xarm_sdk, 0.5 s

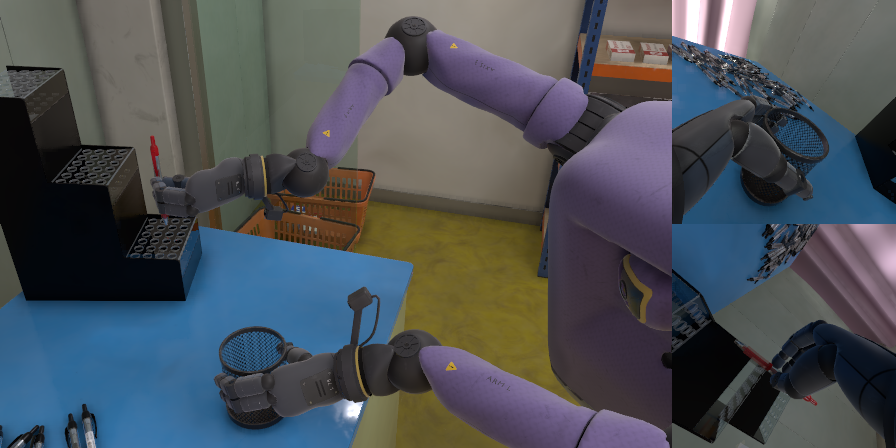R 683 -500 203, 61 -79 2, 79 61 -1, 6, tips 17 28 106, 26 50 107, 7 50 107. L 657 -233 65, 29 -87 -40, -95 -32 0, 78, tips 17 8 105, 26 -86 107, 7 -86 107. Camera 824 306 607, -40 -76 -51, -89 46 0
right.set_servo_cartesian([683.5, -499.6, 202.9, -19.0, 89.0, -71.3])
right.set_gripper_position(57)
right.move_thumb(16.9, 28.4, 105.6)
right.move_index(26.3, 49.6, 106.5)
right.move_middle(7.2, 49.6, 106.5)
left.set_servo_cartesian([656.7, -232.9, 65.3, 179.6, -66.3, -71.0])
left.set_gripper_position(802)
left.move_thumb(16.6, 7.9, 105.1)
left.move_index(26.3, -85.6, 106.7)
left.move_middle(7.2, -85.6, 106.7)

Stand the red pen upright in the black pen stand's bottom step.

right.set_servo_cartesian([682.9, -499.8, 161.2, -37.6, 89.2, -89.9])
right.set_gripper_position(0)
right.move_thumb(16.9, 34.4, 104.5)
right.move_index(26.3, 44.8, 104.9)
right.move_middle(7.2, 46.9, 105.4)
left.set_servo_cartesian([656.7, -232.9, 65.1, 179.3, -66.3, -70.8])
left.set_gripper_position(649)
left.move_thumb(16.3, -2.3, 108.3)
left.move_index(26.3, -75.0, 106.9)
left.move_middle(7.2, -79.0, 106.9)
